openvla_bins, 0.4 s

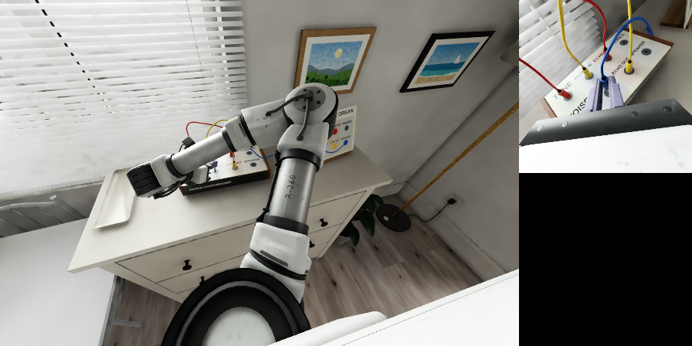R -162 -33 583, 36 -21 91, 91 30 -29, 13. Base. Head -15 47. Camera 505, 0 -69 -73

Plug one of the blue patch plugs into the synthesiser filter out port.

128 134 134 128 128 128 0 128 128 128 128 128
